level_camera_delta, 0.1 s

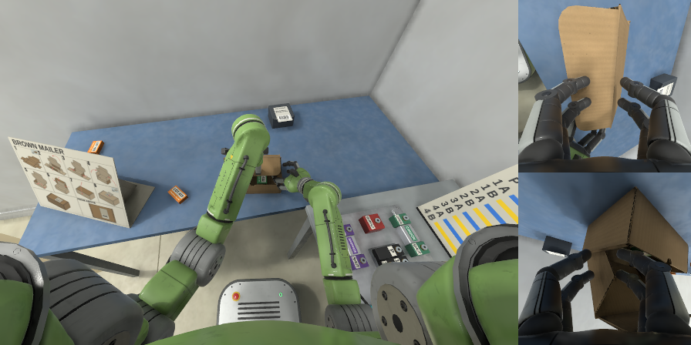R 93 656 442, -39 57 73, -79 21 -58, 35, tips 19 -26 146, 18 26 147, -18 25 146, -18 -25 147. L -22 560 429, -1 91 41, -1 -41 91, 43, tips 18 29 146, 18 -29 146, -18 -29 146, -18 29 147. Base. Head -2 56. Camera 767, 0 83 56, 100 0 0

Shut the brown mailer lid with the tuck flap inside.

R499501496496500498498t500501500i500499499m500500500r500500500 L500500500500500500501t500501500i500500500m500500501r500500500 B500500500
